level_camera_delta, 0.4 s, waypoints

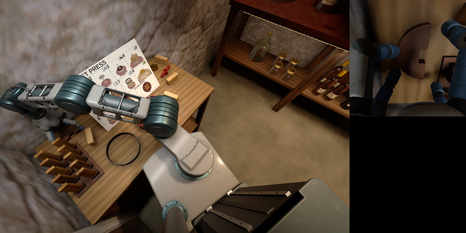R -571 692 297, 1 100 -1, 9 -1 -100, 91, tips 0 -31 158, 79 0 158, 0 79 158, -31 0 158. Base. Camera 739, 0 88 47, 100 0 0

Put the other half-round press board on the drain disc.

R499502501500500500508t500500500i508500500m500508500r501500500 B500500500
